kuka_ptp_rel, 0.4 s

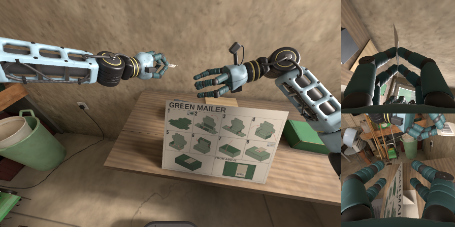R joints 61 52 -40 99 -52 69 -126, 488 -95 335, 3 94 -34, 97 -10 -21, 46, tips 19 -31 131, 19 31 131, -19 31 131, -19 -31 131. L joints 137 33 -136 107 12 -15 -63, 619 34 348, 77 -57 -28, 23 -16 96, 0, tips 19 5 129, 19 -7 131, -19 -6 130, -19 6 130. Torso joints 660. Base. Head 0 45. Camera 135 -1 562, 70 0 -71, 0 -100 0

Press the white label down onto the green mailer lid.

R: PTP_REL {A1 -0.12, A2 0.16, A3 0.11, A4 0.09, A5 0.12, A6 0.01, A7 -0.08}
R: GRIP(46.7)
L: PTP_REL {A1 0.17, A2 -0.14, A3 -0.07, A4 -0.01, A5 0.12, A6 0.02, A7 0.04}
SET_base({forward -0.1, left -2.4, turn_left 0.00})
